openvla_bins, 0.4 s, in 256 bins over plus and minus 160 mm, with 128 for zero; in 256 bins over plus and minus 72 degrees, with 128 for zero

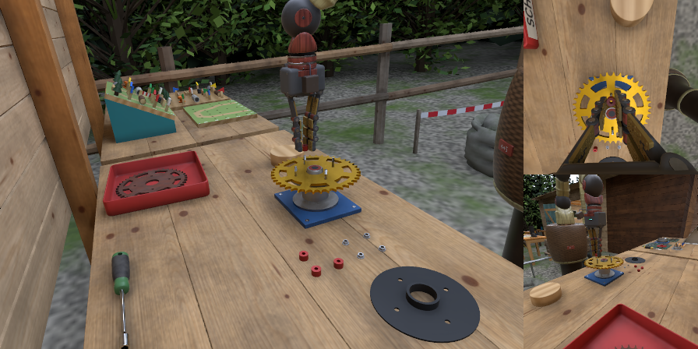R 103 -78 844, 7 91 42, 92 -22 31, 16. Base. Camera 435, -8 -91 -41

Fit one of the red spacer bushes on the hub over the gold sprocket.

128 131 129 128 128 128 23 128 128 128
